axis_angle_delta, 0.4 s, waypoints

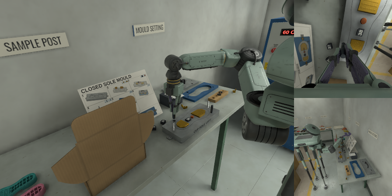R 603 37 107, 0 0 -100, -98 -18 0, 14. Base. Camera 116 555 531, 73 -52 -44, -62 -78 -9

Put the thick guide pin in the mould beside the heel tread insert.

position: -0.1 -0.1 -1.4; gripper: 0.7
base: 0.0 0.0 0.0
